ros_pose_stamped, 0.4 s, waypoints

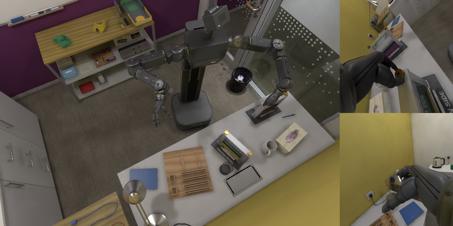R 562 -402 1296, 80 28 -53, 47 -84 27, 81, tips 13 -10 103, 18 89 104, 3 90 105, -11 90 102, -24 88 86. L 469 378 988, 0 1 -100, -49 87 0, 11, tips 14 -23 105, 12 -57 105, 5 -37 56, -8 -35 50, -18 -32 46. Base. Camera 993 -452 2291, -43 8 -90, 23 97 -2
right_pose: {position: {x: 0.5619, y: -0.4020, z: 1.2963}, orientation: {x: -0.828, y: -0.282, z: -0.485, w: 0.005}}
right_gripper: {position: 0.0806}
right_thumb: {thumb_x: 0.0126, thumb_y: -0.0104, thumb_z: 0.1033}
right_index: {index_x: 0.0177, index_y: 0.0890, index_z: 0.1043}
right_middle: {middle_x: 0.0033, middle_y: 0.0896, middle_z: 0.1053}
right_ring: {ring_x: -0.0105, ring_y: 0.0899, ring_z: 0.1022}
right_little: {little_x: -0.0236, little_y: 0.0879, little_z: 0.0857}
left_pose: {position: {x: 0.4693, y: 0.3781, z: 0.9885}, orientation: {x: -0.251, y: 0.968, z: 0.002, w: 0.002}}
left_gripper: {position: 0.0114}
left_thumb: {thumb_x: 0.0140, thumb_y: -0.0230, thumb_z: 0.1046}
left_index: {index_x: 0.0122, index_y: -0.0572, index_z: 0.1054}
left_middle: {middle_x: 0.0055, middle_y: -0.0367, middle_z: 0.0557}
left_ring: {ring_x: -0.0081, ring_y: -0.0351, ring_z: 0.0497}
left_little: {little_x: -0.0175, little_y: -0.0321, little_z: 0.0457}
base: {forward: 0.0000, left: 0.0000, turn_left: 0.000}

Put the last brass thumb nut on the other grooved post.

right_pose: {position: {x: 0.5622, y: -0.4018, z: 1.2962}, orientation: {x: -0.828, y: -0.282, z: -0.486, w: 0.005}}
left_pose: {position: {x: 0.4690, y: 0.3769, z: 0.9885}, orientation: {x: -0.160, y: 0.987, z: 0.000, w: 0.002}}
left_gripper: {position: 0.0000}
left_thumb: {thumb_x: 0.0132, thumb_y: -0.0281, thumb_z: 0.1035}
left_index: {index_x: 0.0126, index_y: -0.0514, index_z: 0.1042}
left_middle: {middle_x: 0.0055, middle_y: -0.0368, middle_z: 0.0559}
left_ring: {ring_x: -0.0082, ring_y: -0.0352, ring_z: 0.0496}
left_little: {little_x: -0.0172, little_y: -0.0321, little_z: 0.0459}
base: {forward: 0.0001, left: -0.0001, turn_left: 0.000}
